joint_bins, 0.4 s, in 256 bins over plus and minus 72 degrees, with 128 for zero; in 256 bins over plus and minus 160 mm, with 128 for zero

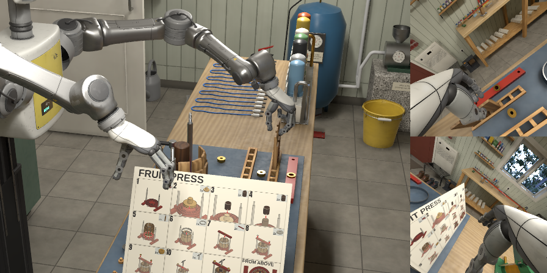R joints -5 134 -4 129 85 -28 57, 537 -425 362, 0 0 -100, 100 0 0, 104, tips 9 -10 133, 25 112 135, 7 113 135, -11 113 131. L joints 79 53 -85 77 76 -55 45, 802 285 180, -18 0 -98, -98 4 18, 22, tips 15 -30 134, 25 -69 135, 6 -68 135, -11 -44 71. Torso joints 833. Base. Camera 898 -1660 1110, -15 88 -45, 98 18 2

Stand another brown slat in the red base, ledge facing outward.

128 128 128 128 128 128 128 255 128 128 128 128 128 128 128 128 128 128 128 128 124 125 128 125 124 131 132 54 128 128 128 128 128 128 128 128 128 128 128 128 128 128 128 128
